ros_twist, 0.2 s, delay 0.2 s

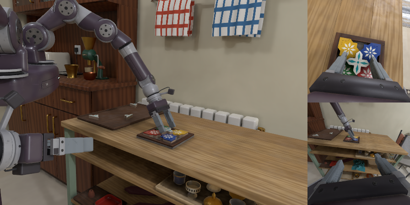R 247 -331 910, 70 66 -26, 71 -64 28, 94. L 583 94 797, 36 -40 -84, -75 -66 -1, 69. Base. Camera 324 -826 1120, 20 95 -22, 98 -20 4

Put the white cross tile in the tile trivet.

right_twist: {linear: {x: 0.000, y: 0.000, z: 0.000}, angular: {x: 0.00, y: 0.00, z: 0.00}}
right_gripper: {position: 0.094}
left_twist: {linear: {x: 0.001, y: -0.001, z: -0.004}, angular: {x: 0.00, y: 0.00, z: 0.00}}
left_gripper: {position: 0.058}
cmd_vel: {linear: {x: 0.000, y: 0.000}, angular: {z: 0.00}}
